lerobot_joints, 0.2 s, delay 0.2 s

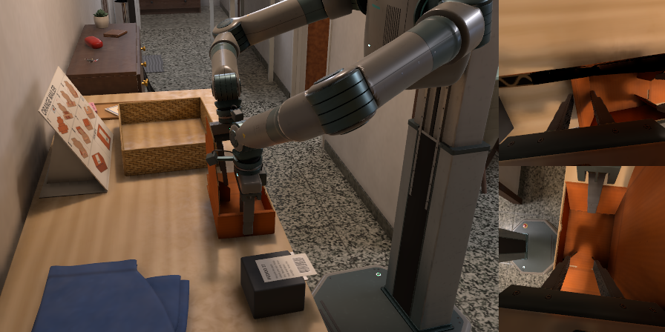R joints 66 28 -92 105 72 -72 -6, 510 -36 68, -6 21 -98, 99 -11 -8, 58. L joints 81 32 -117 103 75 -55 71, 533 135 31, -1 -11 -99, -10 -99 11, 41. Torso joints 802. Base. Camera 846 1262 788, -24 -86 -45, -96 27 0
{"right_j1.pos": 65.7, "right_j2.pos": 27.9, "right_j3.pos": -91.5, "right_j4.pos": 104.6, "right_j5.pos": 71.9, "right_j6.pos": -72.1, "right_j7.pos": -6.3, "right_grip.pos": 45, "left_j1.pos": 80.6, "left_j2.pos": 31.5, "left_j3.pos": -117.3, "left_j4.pos": 103.0, "left_j5.pos": 75.4, "left_j6.pos": -55.3, "left_j7.pos": 70.9, "left_grip.pos": 32, "t1.pos": 801.6, "forward.pos": 0.0, "left.pos": 0.0, "turn_left.pos": 0.0}

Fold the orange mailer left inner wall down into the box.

{"right_j1.pos": 64.9, "right_j2.pos": 27.4, "right_j3.pos": -92.5, "right_j4.pos": 102.9, "right_j5.pos": 71.6, "right_j6.pos": -72.3, "right_j7.pos": -7.0, "right_grip.pos": 46, "left_j1.pos": 81.6, "left_j2.pos": 28.6, "left_j3.pos": -119.0, "left_j4.pos": 102.1, "left_j5.pos": 74.1, "left_j6.pos": -60.0, "left_j7.pos": 73.9, "left_grip.pos": 14, "t1.pos": 800.8, "forward.pos": 0.0, "left.pos": 0.0, "turn_left.pos": 0.0}
